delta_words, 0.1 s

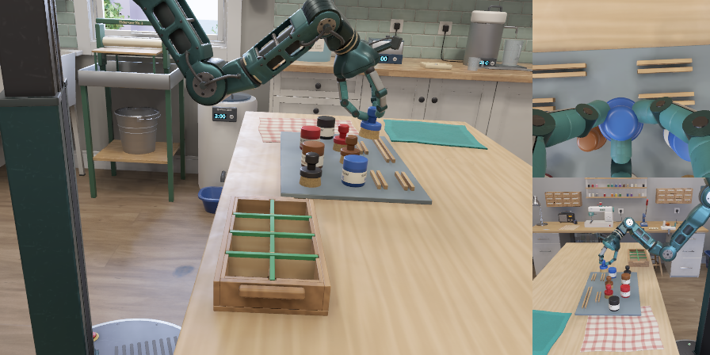R 244 223 1026, 43 90 -2, -51 23 -83, 22, tips 0 -20 152, 17 10 152, -17 10 152. Base. Camera 1251, 2 35 93, 100 -4 0

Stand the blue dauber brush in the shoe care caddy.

R left 12 near 53 tipnear 1 cw 4 close 14t500512494i485490492m512493494
